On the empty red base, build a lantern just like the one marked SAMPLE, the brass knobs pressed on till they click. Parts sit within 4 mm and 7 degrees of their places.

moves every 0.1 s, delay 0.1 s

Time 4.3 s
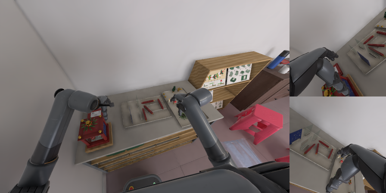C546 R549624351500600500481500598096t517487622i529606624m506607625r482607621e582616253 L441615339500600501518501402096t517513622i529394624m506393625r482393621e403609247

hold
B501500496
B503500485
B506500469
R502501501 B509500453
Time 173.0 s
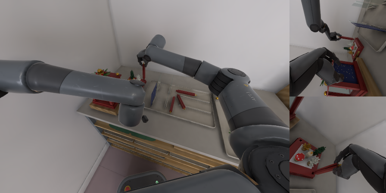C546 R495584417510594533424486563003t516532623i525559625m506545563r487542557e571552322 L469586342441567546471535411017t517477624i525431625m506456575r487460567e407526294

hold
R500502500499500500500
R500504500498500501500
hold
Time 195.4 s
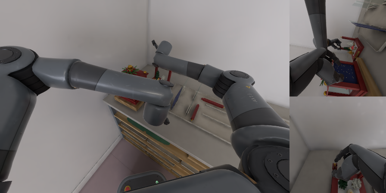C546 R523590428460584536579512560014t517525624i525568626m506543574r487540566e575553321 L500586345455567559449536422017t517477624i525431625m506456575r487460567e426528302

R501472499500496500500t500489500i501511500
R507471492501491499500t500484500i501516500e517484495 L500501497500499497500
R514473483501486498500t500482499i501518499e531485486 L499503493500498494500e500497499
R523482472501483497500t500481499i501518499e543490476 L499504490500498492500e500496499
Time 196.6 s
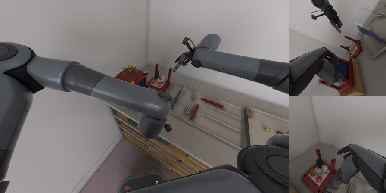C546 R550576394452587514535504594072t517487622i529605624m506544575r487540567e613536286 L500591337468576556466546418017t517477624i525431625m506456575r487460567e426526302

R533503458501484498500
R532503458501484498500
R533504458500483497500
R534504459500483497500
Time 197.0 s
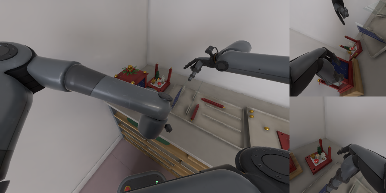C546 R564577375453588504512501599071t517487622i529605624m506544575r487540567e616522265 L500591337468576556466546418017t517477624i525431625m506456575r487460567e426526302

R533503459500483498500
R531504458500483498500
R528507458500482498500
R523510460500481498500
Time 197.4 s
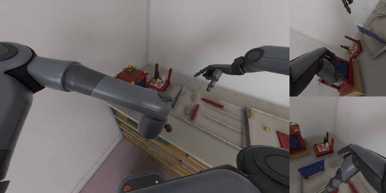C546 R578579357457590494487500599071t517487622i529605624m506544575r487540567e614516249 L500591337468576556466546418017t517477624i525431625m506456575r487460567e426526301

R518513463500481498500
R512518466500481498500
R506522469501481498500
R500525475501481497500
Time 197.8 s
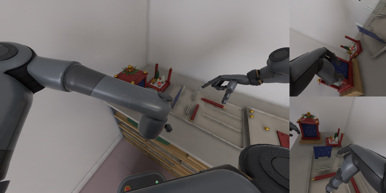C546 R586585340463592484460500592071t517487622i529605624m506544575r487540567e614516242 L500591337468576556466546418017t517477624i525431625m506456575r487460567e426526302

R496526479500481497500
R493525484500481498500
R493524489501482498500
R494523493501482497500
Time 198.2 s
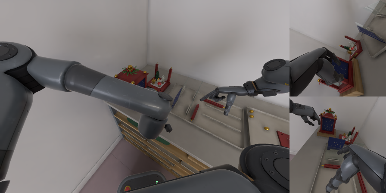C546 R585596330472593476436501577071t517487622i529605624m506544575r487540567e615518243 L500591337468576556466546418017t517477624i525431625m506456575r487460567e426526302

R494523495501482497500
R494521497501482497500
R494520499501483497500
R495516500501486498500
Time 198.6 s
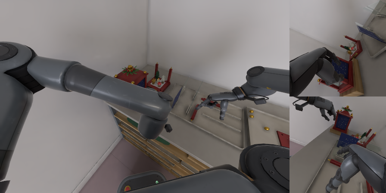C546 R583606328484595472417502556071t517487622i529605624m506544575r487540567e617521252 L500591337468576556466546418017t517477624i525431625m506456575r487460567e426526302

R496512500500489499500
R498507500500494499500
R499502500
hold
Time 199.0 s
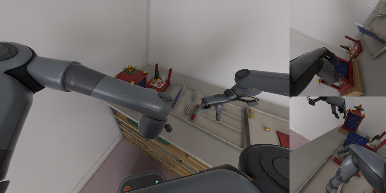C546 R581612328491595470409504542071t517487622i529605624m506544575r487540567e617523258 L500591337468576556466546418017t517477624i525431625m506456575r487460567e426526301

R500499500500500500500
hold
R500500500
hold
